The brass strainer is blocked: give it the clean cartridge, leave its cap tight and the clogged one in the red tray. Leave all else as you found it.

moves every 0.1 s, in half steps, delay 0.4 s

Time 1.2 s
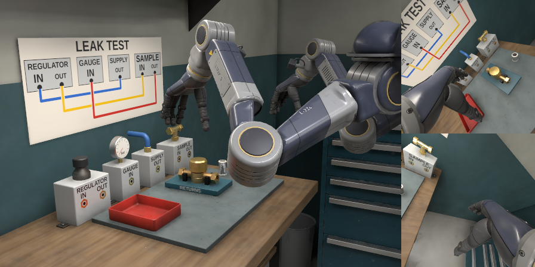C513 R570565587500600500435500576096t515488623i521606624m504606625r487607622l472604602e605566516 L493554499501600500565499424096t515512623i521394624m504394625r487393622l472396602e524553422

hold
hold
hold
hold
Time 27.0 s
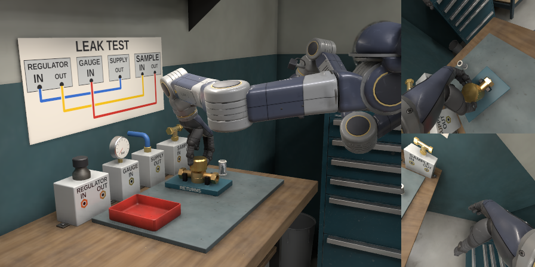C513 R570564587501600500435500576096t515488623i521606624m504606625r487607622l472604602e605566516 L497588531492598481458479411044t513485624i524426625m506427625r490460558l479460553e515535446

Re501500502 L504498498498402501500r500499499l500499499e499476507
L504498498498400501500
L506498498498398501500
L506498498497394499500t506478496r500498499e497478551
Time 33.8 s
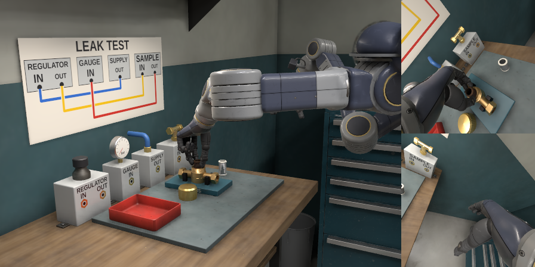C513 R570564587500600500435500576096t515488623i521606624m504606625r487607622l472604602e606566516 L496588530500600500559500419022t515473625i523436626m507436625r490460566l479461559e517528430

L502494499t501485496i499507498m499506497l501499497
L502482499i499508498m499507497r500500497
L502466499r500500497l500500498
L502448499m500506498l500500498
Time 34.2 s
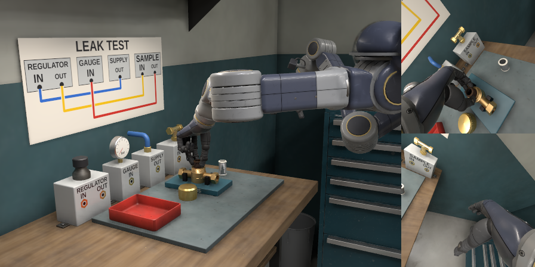C513 R570564587500600500435500576096t515488623i521606624m504606625r487607622l472604602e606566516 L496588530500600500559500419019t515471624i524437625m507437625r490460565l479461559e517528430

L496438491r500500497l500500498e503464492
L476450456
L452470420r500499497l500499498
L439488399e530512421
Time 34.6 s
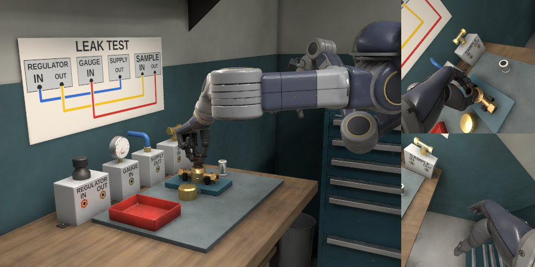C513 R570564587500600500435500576096t515488623i521606624m504606625r487607622l472604602e606566516 L496583530500600500559500420018t515471624i524437625m506438625r490460561l479460555e517525430

L437498394e533512428
L436498396r499499499l500499498e532518440
L437498398e530524447
L439502398e529526456
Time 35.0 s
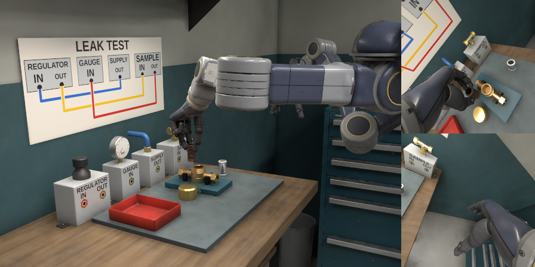C513 R570564587500600500435500576096t515488623i521606624m504606625r487607622l472604602e605566516 L489574518500600500559500420018t515471624i524437625m506438625r490459558l479460553e522523417

L440514401r500498499e525528466
L457548427e518540480
L476578456e511550491
L490578480e506546500
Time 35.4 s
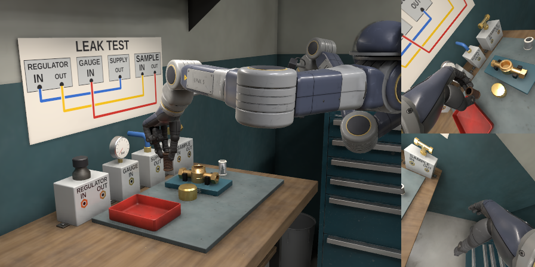C513 R570564587500600500435500576096t515488623i521606624m504606625r487607622l472604602e606566516 L474574495500600500559500420018t515471624i524437625m506438625r490458557l478458551e529527405

L500560496e503534503
L504540500e502522504
L504526500e500514504
L502512499e499504503
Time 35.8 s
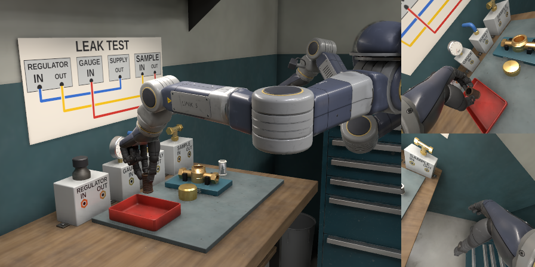C513 R570564587500600500435500576096t515488623i521606624m504606625r487607622l472604602e605566516 L465587481501600500559500419018t515471624i524437625m506438625r490457556l478458551e532537402

Le499504503
L503498501
hold
hold
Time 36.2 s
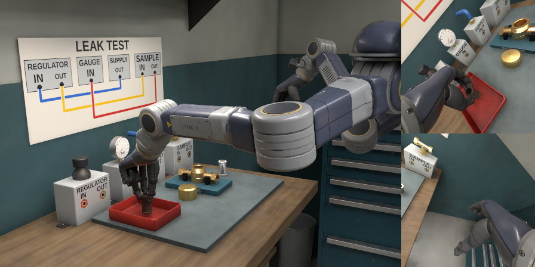C513 R570564587500600500435500576096t515488623i521606624m504606625r487607622l472604602e606566516 L465595481500600500559500420018t515471624i524437625m506438625r490457556l478458551e533540402

hold
Lt501493499i499504499m500503499
L504498498500498500500t499500500i500501500m500501500
Lt500501500i500498500m500498500
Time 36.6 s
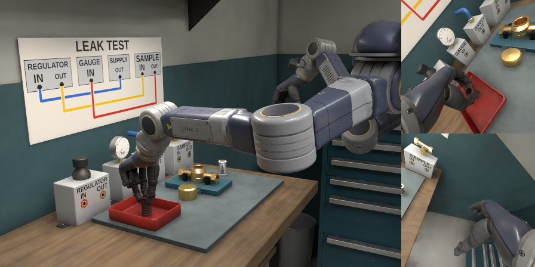C513 R570564587500600500435500576096t515488623i521606624m504606625r487607622l472604602e606566516 L465595481500600500559500419018t515471624i524437625m506438625r490457556l478458551e533540402

L502494499t500502500i500497500m500497500
L503480501t500503500i500496500m500496500
L503460501500502500500t500507500i500492500m500492500r500501502l500501501
L506432504t500509500i500489500m500489500r500504504l501502505e492462501
L515416515r500501505l500501504e492452501
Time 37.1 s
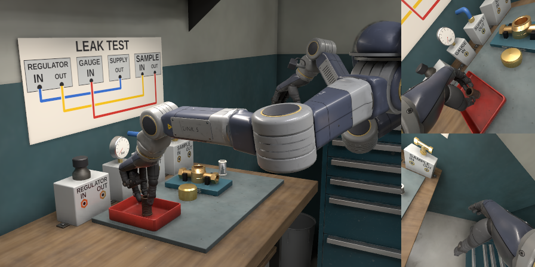C513 R570564587500600500435500576096t515488623i521606624m504606625r487607622l472604602e606566516 L466595481500600500560500420022t515473624i524436626m506436625r490457556l478458551e533540402

L537434549t500504500r500501503l501502504e486458512
L558464584r500500502l500501504e475468530
L568486602r500500502l501501504e469472541
L570496603r500500502l500499503e466480549
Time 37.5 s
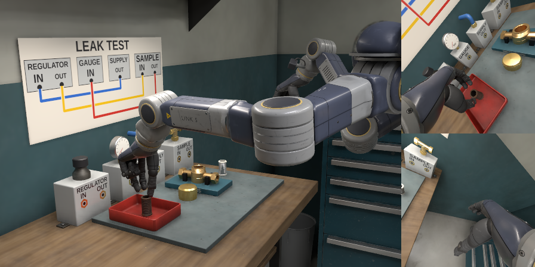C513 R570564587500600500435500576096t515488623i521606624m504606625r487607622l472604602e605566516 L466585481500600500559500420039t515480624i524426626m506426625r490459559l478460554e532533402

L572500602r500500502l500500502e466486555
L572498602r500500502e464486566
L572498602r500500502e466482575
L572498602r500500502e468488585
